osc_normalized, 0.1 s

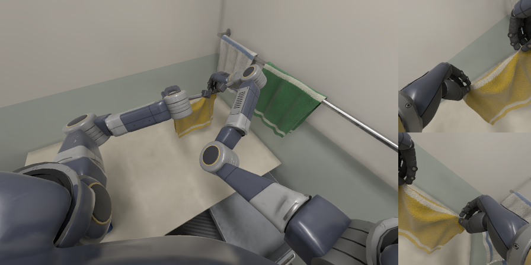R 659 28 1108, 21 28 -94, 71 61 34, 0, tips 19 44 123, 23 59 126, 4 55 124, -12 53 122, -27 55 109. L 549 176 1108, 34 11 -93, -81 -47 -35, 0, tips 18 -43 123, 25 -56 126, 4 -52 124, -13 -49 122, -28 -50 109. Base. Head 9 54. Camera 107 12 1524, 57 9 -81, 15 -99 0

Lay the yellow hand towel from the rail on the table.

[-0.013, -0.011, -0.059, 0.000, 0.000, 0.000, 1.00, 0.000, 0.000, 0.000, 0.000, 0.000, 0.000, 0.000, 0.000, 0.000, 0.000, 0.000, 0.000, 0.000, 0.000, 0.000, -0.011, -0.007, -0.059, 0.000, -0.001, 0.006, 1.00, 0.000, 0.000, 0.000, 0.000, 0.000, 0.000, 0.000, 0.000, 0.000, 0.000, 0.000, 0.000, 0.000, 0.000, 0.000, 0.000, 0.000, 0.000, 0.000, 0.000]
